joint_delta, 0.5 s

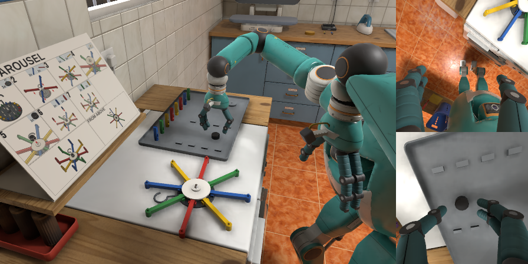R joints 101 102 -70 122 -78 84 -93, 419 -351 50, 0 -1 -100, 74 -68 1, 56, tips 0 -37 146, 12 36 147, -12 36 147. L joints 117 64 -43 124 -59 112 6, 346 136 206, 0 0 -100, 0 -100 0, 126, tips 0 75 145, 12 -74 147, -12 -74 147. Torso joints 382. Base. Camera 707 483 589, -22 -82 -54, -97 26 -1

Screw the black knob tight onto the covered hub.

R489500495503491488496490t500509500i500492500m500492500 L500500500500500501500500 B500500500
